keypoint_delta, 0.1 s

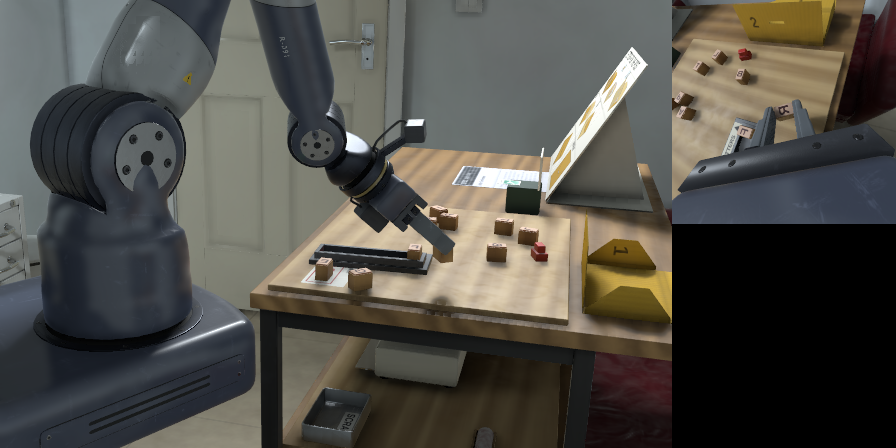R 139 327 1024, 72 67 21, 27 1 -96, 27. Base. Camera 405, 0 29 96, 100 -2 0

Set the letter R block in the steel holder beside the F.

R484492518515496466499495517 B500500500
